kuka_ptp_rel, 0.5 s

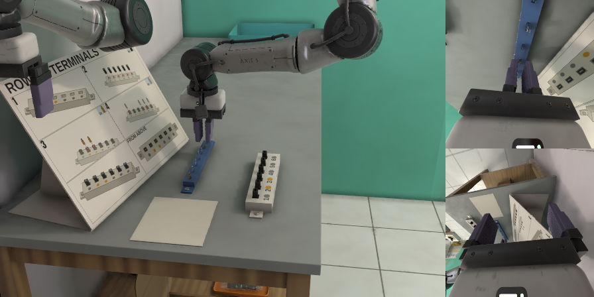R joints 22 -10 12 96 -15 -115 -14, 507 -246 265, 0 0 -100, 0 -100 0, 94. L joints 19 10 -104 95 16 -81 101, 99 -45 51, 0 0 -100, 0 -100 0, 12. Torso joints 581. Camera 1155 193 519, -89 -16 -42, -17 99 -2

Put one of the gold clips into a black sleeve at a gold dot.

L: PTP_REL {A1 -0.71, A2 -0.51, A3 0.06, A4 -3.30, A5 -0.44, A6 2.53, A7 -0.72}
